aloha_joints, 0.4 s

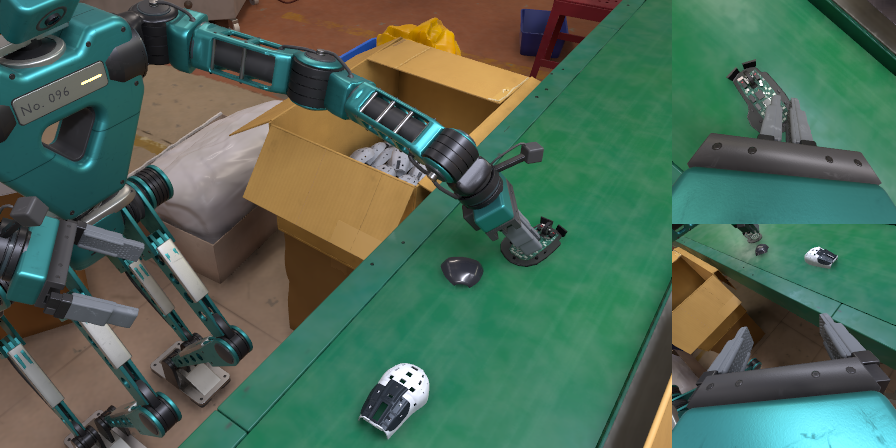R joints 26 48 -5 138 -107 77 10, 411 -156 891, 57 62 -54, 71 -70 -6, 94. L joints 81 19 -73 37 -139 65 55, 747 319 786, 57 36 -74, 53 -85 0, 12. Torso joints 7. Camera 918 -415 1434, -45 60 -66, 80 59 0
[1.421, 0.334, -1.277, 0.638, -2.434, 1.130, 0.965, 0.13, 0.452, 0.842, -0.088, 2.408, -1.867, 1.346, 0.178, 1.00, 0.007]

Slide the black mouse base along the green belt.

[1.427, 0.391, -1.238, 0.687, -2.347, 1.193, 0.865, 0.70, 0.451, 0.842, -0.089, 2.408, -1.868, 1.345, 0.177, 1.00, 0.007]
